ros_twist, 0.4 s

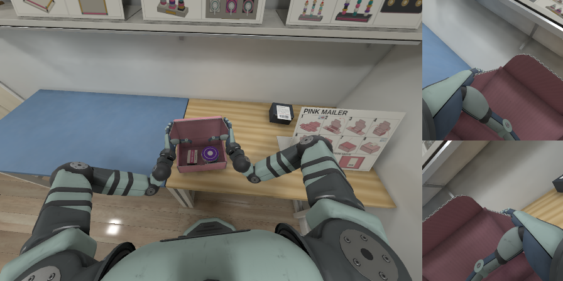R 539 -70 172, 60 80 -1, 80 -60 1, 81, tips 13 -31 88, 18 110 89, 3 111 91, -11 111 88. L 538 80 171, 61 -79 -1, -79 -61 -1, 81, tips 13 31 89, 18 -110 89, 3 -110 90, -11 -111 87. Base. Head -6 55. Camera 125 -7 674, 57 -6 -82, -10 -99 0

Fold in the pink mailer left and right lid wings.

right_twist: {linear: {x: -0.002, y: 0.036, z: -0.001}, angular: {x: -0.01, y: 0.01, z: -0.13}}
right_gripper: {position: 0.081}
right_thumb: {thumb_x: 0.000, thumb_y: 0.000, thumb_z: 0.000}
right_index: {index_x: 0.000, index_y: 0.000, index_z: 0.000}
right_middle: {middle_x: 0.000, middle_y: 0.000, middle_z: 0.000}
right_ring: {ring_x: 0.000, ring_y: 0.000, ring_z: 0.000}
left_twist: {linear: {x: -0.001, y: -0.037, z: 0.000}, angular: {x: 0.00, y: -0.01, z: 0.13}}
left_gripper: {position: 0.081}
left_thumb: {thumb_x: 0.000, thumb_y: 0.000, thumb_z: 0.000}
left_index: {index_x: 0.000, index_y: 0.000, index_z: 0.000}
left_middle: {middle_x: 0.000, middle_y: 0.000, middle_z: 0.000}
left_ring: {ring_x: 0.000, ring_y: 0.000, ring_z: 0.000}
cmd_vel: {linear: {x: 0.000, y: 0.000}, angular: {z: 0.000}}
head: {pan: 0.00, tilt: 0.00}
